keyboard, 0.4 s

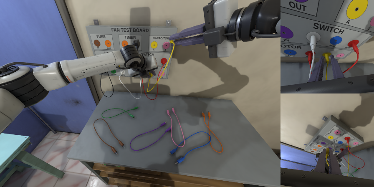R 123 89 403, -54 33 77, 47 88 -5, 11. L 63 296 527, 38 64 67, 90 -42 -11, 24. Base. Head 0 40. Camera 504, 0 64 77, 100 0 0

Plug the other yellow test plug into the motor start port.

R> w1 x11 L> a4 r7 s8
